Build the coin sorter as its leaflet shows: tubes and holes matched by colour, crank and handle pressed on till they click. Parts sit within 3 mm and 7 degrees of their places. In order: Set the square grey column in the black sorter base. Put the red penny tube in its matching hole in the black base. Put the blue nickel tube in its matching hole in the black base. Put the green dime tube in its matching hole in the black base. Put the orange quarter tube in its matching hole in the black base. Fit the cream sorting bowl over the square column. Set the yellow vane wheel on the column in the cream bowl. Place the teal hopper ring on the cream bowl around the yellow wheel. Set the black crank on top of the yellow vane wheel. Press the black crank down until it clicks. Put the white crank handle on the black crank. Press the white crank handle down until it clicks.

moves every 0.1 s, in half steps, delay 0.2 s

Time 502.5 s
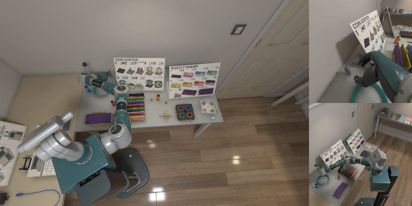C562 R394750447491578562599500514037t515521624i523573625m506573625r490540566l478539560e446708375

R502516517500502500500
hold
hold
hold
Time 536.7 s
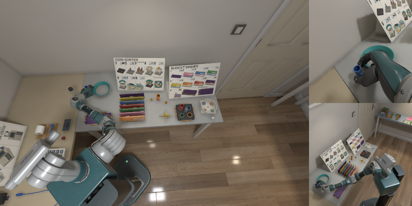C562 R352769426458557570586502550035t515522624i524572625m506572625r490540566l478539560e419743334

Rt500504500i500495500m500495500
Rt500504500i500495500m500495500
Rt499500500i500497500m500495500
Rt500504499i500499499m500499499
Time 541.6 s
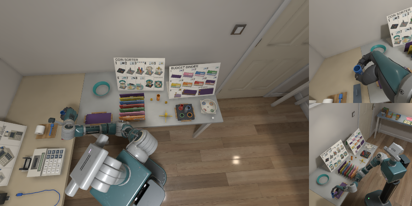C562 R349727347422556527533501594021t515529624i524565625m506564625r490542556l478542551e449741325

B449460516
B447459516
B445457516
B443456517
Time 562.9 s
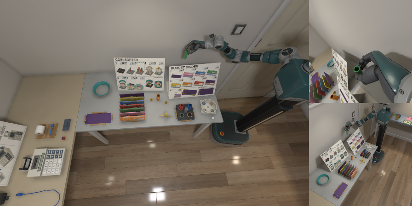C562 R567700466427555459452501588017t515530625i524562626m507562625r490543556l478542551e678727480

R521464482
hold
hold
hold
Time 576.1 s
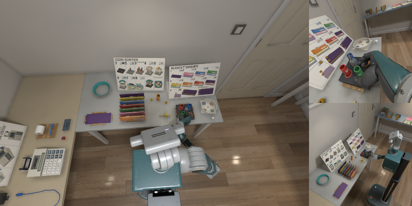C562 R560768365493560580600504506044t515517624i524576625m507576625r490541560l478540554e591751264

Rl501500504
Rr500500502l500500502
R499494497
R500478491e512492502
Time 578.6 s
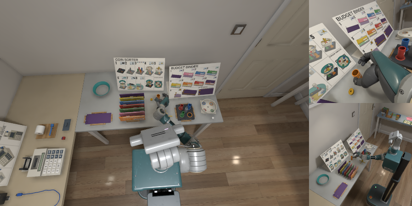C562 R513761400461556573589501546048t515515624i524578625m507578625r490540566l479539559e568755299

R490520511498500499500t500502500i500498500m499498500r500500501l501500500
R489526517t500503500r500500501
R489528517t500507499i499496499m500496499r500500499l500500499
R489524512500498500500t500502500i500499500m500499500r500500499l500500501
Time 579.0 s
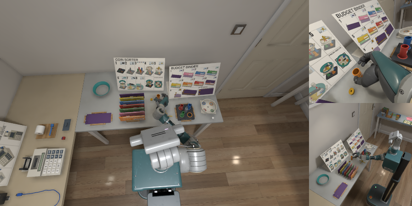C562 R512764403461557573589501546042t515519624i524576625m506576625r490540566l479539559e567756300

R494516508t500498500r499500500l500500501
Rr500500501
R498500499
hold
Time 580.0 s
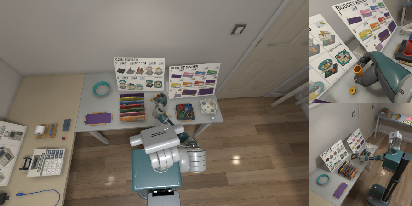C562 R510769405461557572588502547035t515522624i524571625m506572625r490540566l479539560e564756301

Rt500503500i500495500m500496500
Rt500499500i500498500m500496500
Ri500501500m500498500
Rt500505499i499498499r500500499l500500499
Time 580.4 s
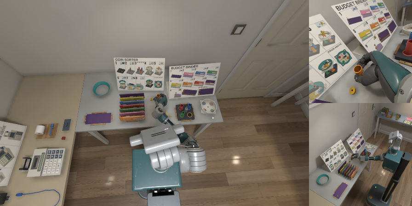C562 R510769405461557572588502547027t515525624i524566626m506568625r490540566l479539560e564756301

Rt501512498i499495499m500498499r500500497l500500497
Rt501515497i499493498m500496498l501500497
Rt501513497m500495498r500500497
R499488497i499492498m500494498r500500497l501501497
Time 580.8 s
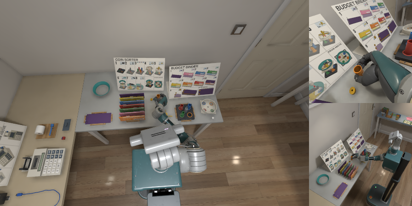C562 R510769405461557572588502547026t515525624i524566625m506566625r490540565l478539559e564756301

R501466494e506494510
R513446484500506500500r500500497l500500498e510494507
R532436469498514499500r500500497l500500498e513498496
R554438461498522499500e513502489
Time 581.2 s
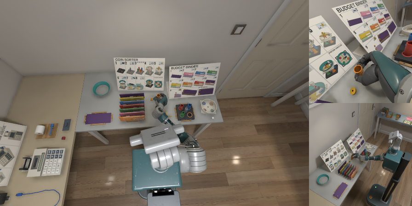C562 R511766405461557572588502547024t515526624i524565625m506566625r490540561l479540555e565755301

R571446463499528497500r500501498l500501498e514502487
R579456469498532499500e512502490
R581462474498536499500e507500495
R584464478498536499500r499501499l500501499e509498500
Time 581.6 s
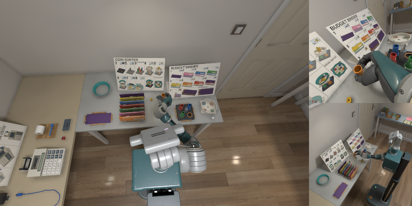C562 R522753398472558576594502534024t515526624i524565625m506566625r490540558l479540553e568755300

R586466477498534499500e514496498
R591468477498530499500e525494495
R593470476498524499500r500501499e537492490
R597474474498514499500e551490479
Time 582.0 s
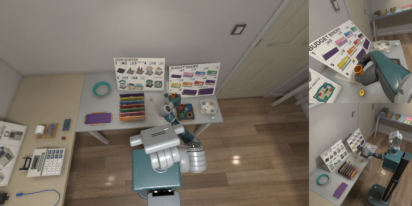C562 R541746394491559580600502509024t515526624i524565625m506566625r490541557l478541552e570755299

R597478469e564488463
R594484461e573484446
R589492449500496500500e580478424
R569512437498490499500e576474402
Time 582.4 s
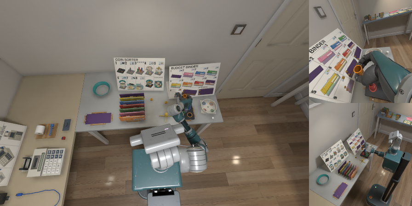C562 R562741388500560580600502498024t515526624i524565625m506566625r490542556l478541551e581753294

R542534427498488499500e562474385
R516558430499492497500e539480390
R496574442501496498500e516488409
R486574461500498500500
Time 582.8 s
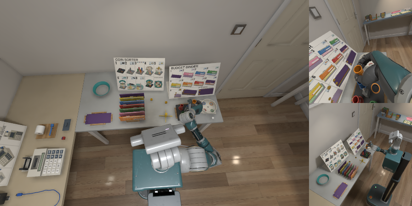C562 R578743376496561579600502504024t515526624i524565625m506566625r490542556l478541551e596748274

R489564478
R495542493
R497518496
R498504499
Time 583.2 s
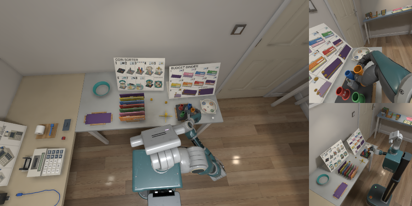C562 R576758367494561579600501506024t515526624i524565625m506566625r490542556l478541551e597747259

hold
hold
R496504498
R496508498504500502500
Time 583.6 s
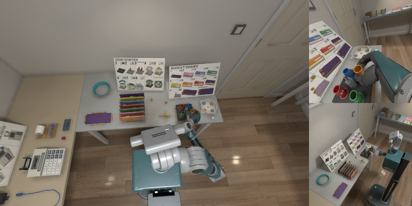C562 R576761367494561579600501506024t515526624i524565625m506566625r490542556l478541551e596747258

R496510498
R497510496504500500500
R497510496
R496508498e506496497
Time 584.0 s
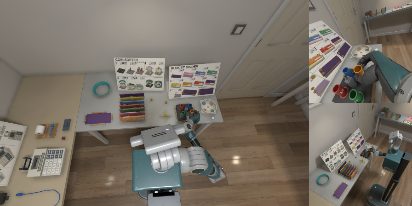C562 R576762367494560580600502506024t515526624i524565625m506566625r490542556l478541551e596747257

R498512499
R498516499
R498518499
R498516499
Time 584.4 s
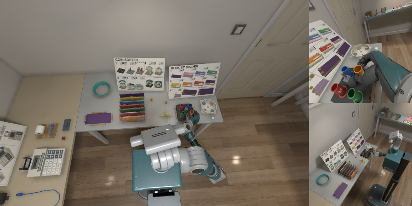C562 R576765367494559581600502506024t515526624i524565625m506566625r490542556l478541551e596747257

hold
hold
hold
Rt500506499i500497499m500497499
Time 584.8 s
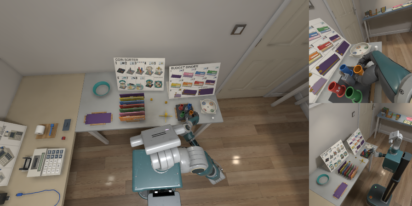C562 R576768367494559581600502506024t515526624i524565625m506566625r490542556l478541551e595748256

Rt499500500i500499500m500499500
R498498499t500499500i500501500m500501500
R499494497t500499500i500502500m500502500
R499480493t500499500i500503500m500503500
R504468488500498500500t500498500i500503500m500503500
R530462500498496499500t500493500i500508500m500508500r500499502l500499501e539472502
R559462517494492499500t500494500r500498506l501498505e562454512
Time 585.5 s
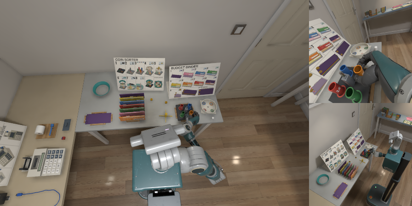C562 R576766366494559581600502506029t515524624i524568625m506568625r490542556l478541551e595747255

R579474534491488500500i500506500l500499504e571440514
R588488543488484498500l500499502e572432517
R592498548486482497500r500500502l500500502e568428522
R592500548484482496500r500500502e563424526
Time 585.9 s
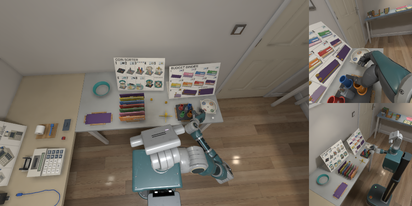C562 R587759369489562578599502512043t515518624i524575625m506576625r490540561l478540555e606739257

R590502549484480496500r500500502e557422529
R590504549484480496500r500500502l500500502e550424535
R590506549485480494500r500500502e541428542
R588508548486480493500e532436546
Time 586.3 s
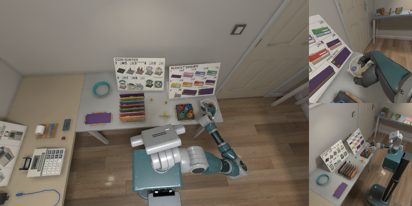C562 R606761380480571568597502526044t515517624i524576625m506576625r490540564l478540557e620723263

R584514546488484494500r500500501l501500501e522450550
R578518540489488494500e509474548
R559522530493492496500
R536524518496494498500
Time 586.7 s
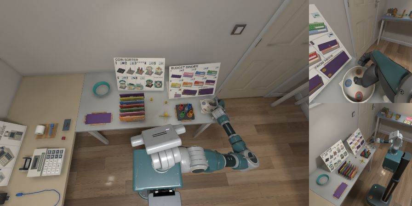C562 R625764390474579556592502539044t515517624i524576625m506576625r490540566l478540559e627709272

R513516505
R503504499
hold
hold
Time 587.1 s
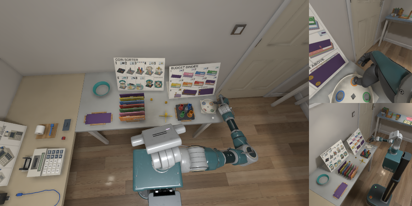C562 R634768395473581552590502544044t515517624i524576625m506576625r490540566l479540559e626710278

hold
hold
R495510497498500499500t500506500i500494500m500495500
R493522496t500512500i500489500m500489500
R493534496499500497500t500512500i500488500m500488500
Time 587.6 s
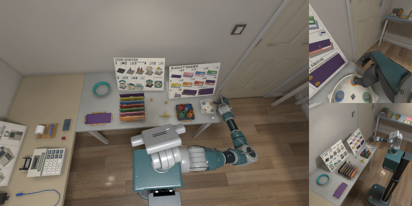C562 R634769395473581552590502544044t515517624i524576625m506576625r490540566l479540559e626710278

R496538495499500497500t500501500i500499500m500499500
R497536496t500505499i499497499m500497499r500500499
R499528497t500504500i500496500m500496500r500500501
R499516497t500503500i500497500m500497500r500500499
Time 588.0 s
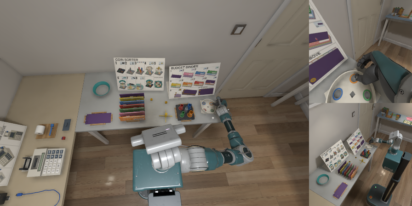C562 R633776395474582551590501544025t515527625i524567625m506567625r490540566l479540559e624715278

Rt501506498i500496499m500497499r500500498l500500499
Rt500500499i500499500m500499500r500501500l500499500
Rt500504499i500498500m500498500r500501500
Rt499498502i500500501m500500501r500500501l500500501
Rt500501501i500496500m500496500
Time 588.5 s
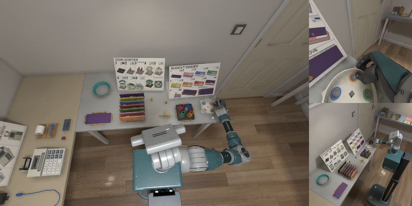C562 R634779395474582551590501544014t516533623i524562625m506562625r490541565l479539559e622718279

Rt500502501i500495500m500495500
Rt500505500i500495500m500495500
Rt500505500i500495500m500495500
Rt500505500i500495500m500495500
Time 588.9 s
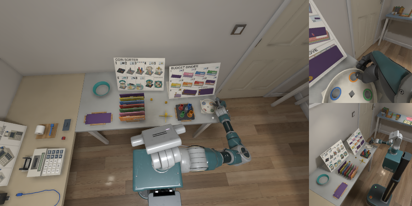C562 R634779395474582551590501544008t515534624i524558625m506558625r490540566l478539560e622718279

Rt500505500i500494500m500495500
Rt500505500i500496500m500496500
Rt501516494i498492497m499493496r500500499l500500499
Rt504532483i496485492m499486491r500500497l501500497
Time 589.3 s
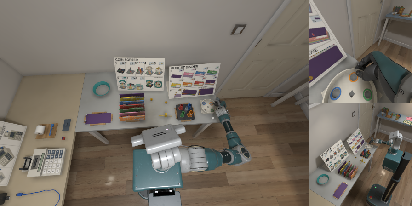C562 R634779395474582551590501544000t515539625i524553626m506553626r490540566l478539560e622718279

R496496498t506542472i494479488m498481486
R496476498t507541473r500500497l501501497
R499452493500502500500t507542474m502482489r500500497l501500498
R508430472500510500500m499480488l500500498e529442479
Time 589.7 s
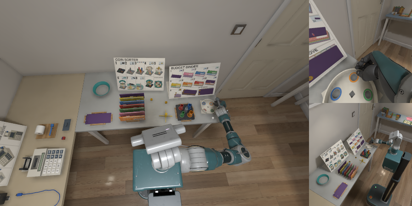C562 R633779395474582551590501544000t515541624i525551625m504552624r490540563l479539557e622718279

R511422452500520500500t507540475i494479489r500500497l500500498e533426467
R511426445500528500500
R508440446500534500500t507541474r500501497l500501498
R508452450500538500500
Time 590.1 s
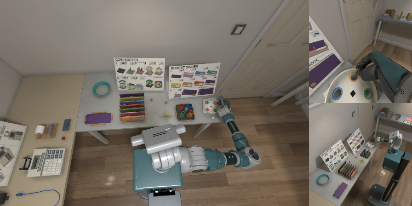C562 R636765388480582553594501534000t515541624i524551625m506553625r490540560l479540554e628707274

R509458453500538500500
R509462453499538502500i494480489r499501498l500501498e498504486
R508462454499538502500e499502488
R508462454500538500500e497506496
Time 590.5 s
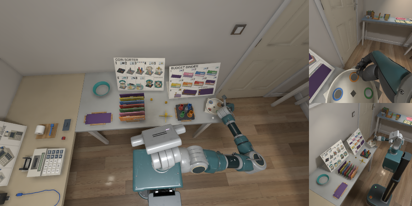C562 R639755378495582557600501508000t515541624i524551625m506553625r490541558l479541552e629703268

R508462454500538500500r500502499e497506496
R509462453500538500500
R511458449499538502500
R514452442499538502500
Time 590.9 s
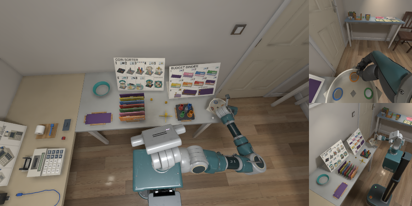C562 R641747369511582556598501480000t514541624i523551625m506553625r490543556l478542551e629704266

R515446436500534500500
R512452441500524500500
R510464454497514501500e494512477
R507480474e498502486
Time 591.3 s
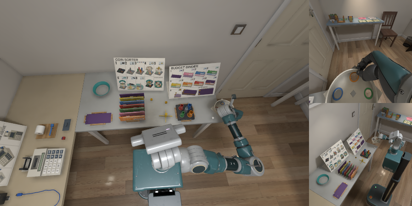C562 R645737357524582552590501457000t514541624i523551625m506553625r490543556l478542551e628706264

R503492490500502500500
hold
hold
R496498498 B500501501
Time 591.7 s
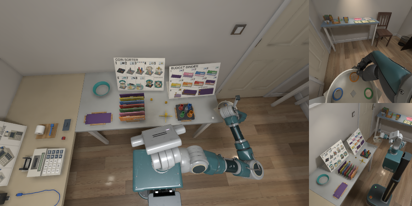C562 R647733352526583550588501453000t514541624i523551625m506553625r490543556l478542551e627708261

B501507508
B503519521
B505534537
B506547551
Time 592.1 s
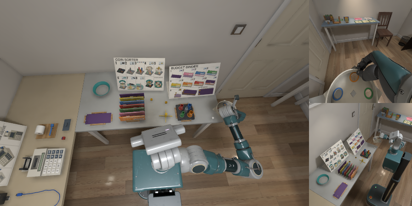C562 R644734354525583550589501454000t514541624i523551625m506553625r490543556l478542551e626708261

B507556560
B507560565
B507561566
B507558563
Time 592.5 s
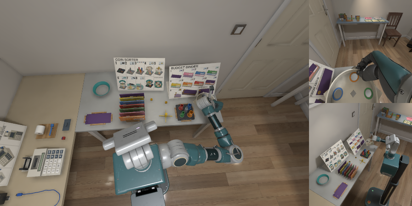C562 R605733375517582554595500469000t514541624i523551625m506553625r490543556l478542551e605708279

B506552556
B505542547
B504530534
B502517519
